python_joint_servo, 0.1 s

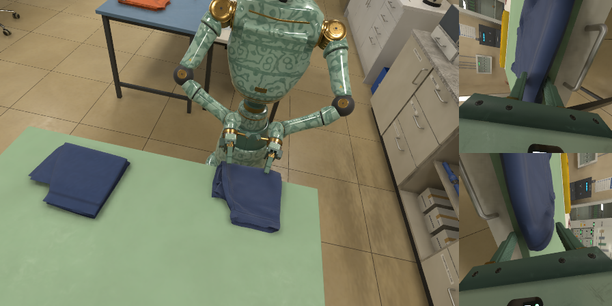R joints 45 27 -91 91 -11 -71 33, 524 -84 828, 91 13 -40, 40 1 92, 80. L joints 62 23 -114 90 0 -80 52, 525 82 827, 91 -13 -40, -40 1 -91, 34. Torso joints 374. Base. Camera 1310 -101 1756, -68 1 -74, -14 98 14
right.servo_j([0.794, 0.471, -1.590, 1.588, -0.199, -1.234, 0.572])
right.gripper.move(0.080)
left.servo_j([1.080, 0.404, -1.994, 1.579, -0.003, -1.389, 0.906])
left.gripper.move(0.034)
torso.move(0.374)
base.move(0.000, 0.000, 0.000)

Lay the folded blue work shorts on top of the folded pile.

right.servo_j([0.794, 0.470, -1.590, 1.585, -0.199, -1.232, 0.572])
left.servo_j([1.083, 0.401, -1.993, 1.570, -0.002, -1.379, 0.903])
left.gripper.move(0.031)
